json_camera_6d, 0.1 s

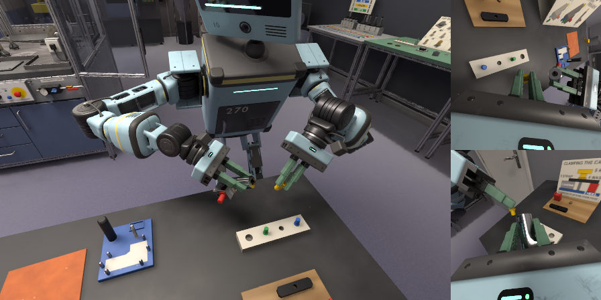R 47 81 554, 85 52 -5, -41 61 -68, 31. L 147 84 548, -53 84 12, -84 -52 -12, 12. Base. Camera 564, 0 -79 -62
{"right": {"position": [0.047, 0.081, 0.554], "rotation": [0.317, -0.599, -0.735, -0.411, 0.612, -0.676], "gripper": 0.031}, "left": {"position": [0.147, 0.084, 0.548], "rotation": [0.032, 0.167, -0.986, -0.845, -0.522, -0.116], "gripper": 0.012}, "base": [0.000, 0.000, 0.000]}

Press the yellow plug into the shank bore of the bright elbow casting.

{"right": {"position": [0.047, 0.080, 0.554], "rotation": [0.318, -0.600, -0.735, -0.411, 0.611, -0.676], "gripper": 0.000}, "left": {"position": [0.140, 0.062, 0.542], "rotation": [0.184, 0.304, -0.935, -0.783, -0.530, -0.326], "gripper": 0.000}, "base": [0.000, 0.000, 0.000]}
